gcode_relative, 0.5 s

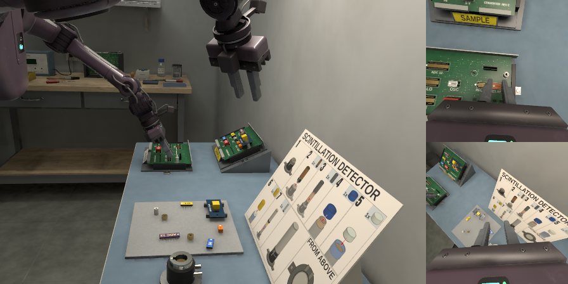R 567 -231 1192, 43 25 -87, 52 -85 1, 31. L 557 333 856, 48 -13 -87, -26 -96 0, 20. Base. Camera 226 -865 1321, 37 87 -32, 93 -38 4

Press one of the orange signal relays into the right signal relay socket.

T1 G91 G1 X-0.4 Y-0.4 Z0.1
T2 G91 G1 X0.1 Y-0.1 Z-8.4 A0.0 B0.0 C0.0 S0.0
